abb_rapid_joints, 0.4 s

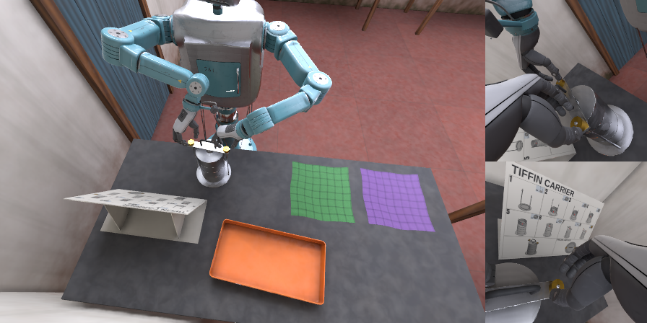R joints 115 13 -109 102 80 -92 136, 484 -64 255, 0 11 -99, 67 -74 -8, 31, tips 15 23 124, 22 69 125, 4 70 125. L joints 89 35 -79 85 115 -69 -52, 493 83 255, -1 -8 -100, 11 99 -8, 32, tips 15 -23 124, 21 -70 125, 3 -71 126. Torso joints 342. Base. Camera 988 185 965, -51 -4 -86, -10 99 2
T_ROB_R: MoveAbsJ [115.3,12.8,-109.3,101.7,79.8,-92.1,136.0], vmax, fine, tool0;
T_ROB_R: g_MoveTo 31.2;
T_ROB_R: Set_thumb [15.3,23.5,123.8];
T_ROB_R: Set_index [21.8,69.1,124.9];
T_ROB_R: Set_middle [3.6,70.2,125.2];
T_ROB_L: MoveAbsJ [88.7,34.9,-79.1,84.6,115.5,-68.7,-51.9], vmax, fine, tool0;
T_ROB_L: g_MoveTo 32.3;
T_ROB_L: Set_thumb [15.3,-23.3,124.4];
T_ROB_L: Set_index [20.7,-69.9,125.1];
T_ROB_L: Set_middle [3.4,-71.3,125.7];
Set_torso [341.6];
Set_base [0.0,0.0,0.0];

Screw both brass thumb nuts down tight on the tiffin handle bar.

T_ROB_R: MoveAbsJ [117.4,26.2,-112.5,116.6,62.9,-69.8,105.5], vmax, fine, tool0;
T_ROB_R: g_MoveTo 33.6;
T_ROB_R: Set_thumb [15.3,22.3,124.8];
T_ROB_R: Set_index [20.8,70.3,124.8];
T_ROB_R: Set_middle [3.6,70.5,125.1];
T_ROB_L: MoveAbsJ [95.7,43.3,-89.8,106.0,86.8,-49.4,11.8], vmax, fine, tool0;
T_ROB_L: g_MoveTo 33.1;
T_ROB_L: Set_thumb [14.9,-22.5,124.3];
T_ROB_L: Set_index [20.7,-70.1,125.1];
T_ROB_L: Set_middle [4.4,-71.5,125.7];
Set_base [0.1,-0.1,0.0];
